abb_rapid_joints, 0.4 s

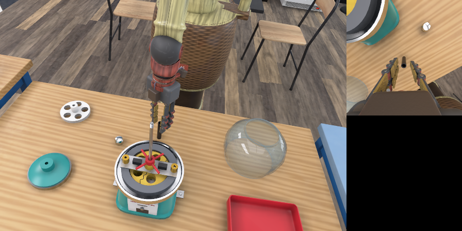R joints -1 21 44 95 0 19 27, 518 6 805, 1 0 -100, -44 -90 0, 36. Torso joints 262. Base. Camera 1051 134 1422, -68 -11 -73, -26 96 9
MoveAbsJ [-0.6,20.9,43.9,95.2,0.3,19.4,26.7], vmax, fine, tool0;
g_MoveTo 36.4;
Set_torso [261.5];
Set_base [0.0,0.0,0.0];

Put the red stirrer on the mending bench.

MoveAbsJ [-0.7,15.3,37.9,95.1,0.0,30.9,29.4], vmax, fine, tool0;
g_MoveTo 17.4;
Set_base [0.0,-0.2,0.0];
